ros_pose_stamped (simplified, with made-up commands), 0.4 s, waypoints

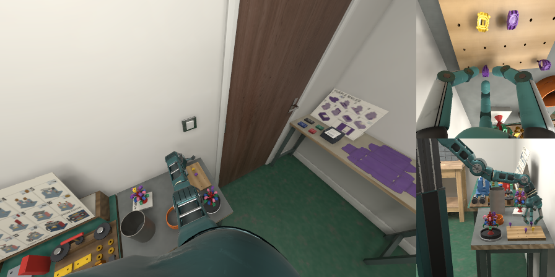R 476 349 51, -10 0 -99, -96 -26 10, 28, tips 0 -24 152, 20 12 153, -17 10 152. Base. Head 20 47. Camera 105 27 880, 64 23 -73, 34 -94 0
pose: {position: {x: 0.4757, y: 0.3493, z: 0.0511}, orientation: {x: 0.792, y: -0.608, z: -0.040, w: 0.032}}
gripper: {position: 0.0279}
thumb: {thumb_x: 0.0000, thumb_y: -0.0237, thumb_z: 0.1525}
index: {index_x: 0.0203, index_y: 0.0117, index_z: 0.1525}
middle: {middle_x: -0.0169, middle_y: 0.0098, middle_z: 0.1524}
base: {forward: 0.0000, left: 0.0000, turn_left: 0.000}
head: {pan: 0.348, tilt: 0.819}

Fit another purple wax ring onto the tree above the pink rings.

pose: {position: {x: 0.4764, y: 0.3493, z: 0.0505}, orientation: {x: 0.793, y: -0.607, z: -0.044, w: 0.031}}
gripper: {position: 0.0212}
thumb: {thumb_x: 0.0000, thumb_y: -0.0170, thumb_z: 0.1528}
index: {index_x: 0.0159, index_y: 0.0099, index_z: 0.1526}
middle: {middle_x: -0.0171, middle_y: 0.0102, middle_z: 0.1525}
base: {forward: 0.0002, left: 0.0000, turn_left: 0.000}
head: {pan: 0.350, tilt: 0.820}
